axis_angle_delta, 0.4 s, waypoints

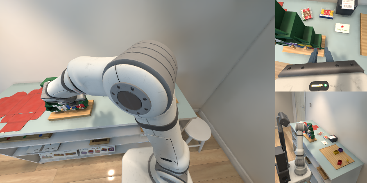R 404 454 160, 55 13 -82, 24 -97 1, 24. Base. Camera 5 142 584, 72 -7 -69, -9 -100 0

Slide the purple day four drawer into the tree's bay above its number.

position: 8.4 -13.0 1.2; rotation: 0.00 0.02 1.00 24.4
base: 0.0 0.0 0.0
